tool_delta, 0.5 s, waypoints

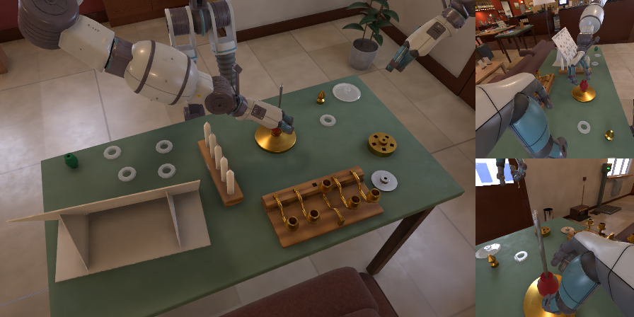R 120 839 810, 31 82 47, 85 -2 -52, 63, tips 21 16 154, 33 100 155, 9 98 154. L 470 666 884, -29 92 24, 64 0 77, 38, tips 22 -15 150, 24 -93 138, 9 -54 93. Base. Camera 941, 0 79 62, 100 0 0

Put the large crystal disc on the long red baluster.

R486462421504495493501t501500500i500500500m500502500 L524546610498505504486t502489485i501505497m500500499 B500500500
